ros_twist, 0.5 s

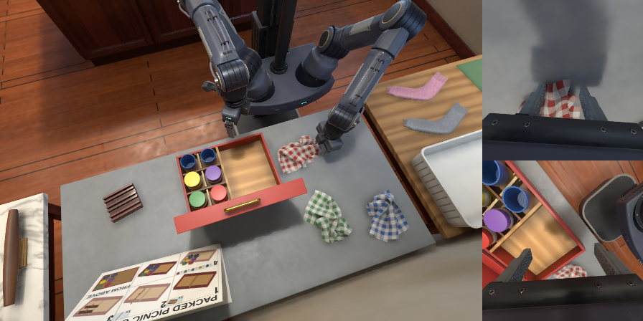R 331 -318 1011, 0 1 -100, -82 57 1, 100. L 446 3 832, 0 0 -100, 100 0 0, 54. Base. Camera 759 -421 1730, -37 10 -93, 29 96 -2

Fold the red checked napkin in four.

right_twist: {linear: {x: 0.000, y: 0.000, z: 0.000}, angular: {x: 0.00, y: 0.00, z: 0.00}}
right_gripper: {position: 0.100}
left_twist: {linear: {x: 0.000, y: 0.002, z: -0.032}, angular: {x: 0.00, y: 0.00, z: 0.00}}
left_gripper: {position: 0.054}
cmd_vel: {linear: {x: 0.000, y: 0.000}, angular: {z: 0.000}}
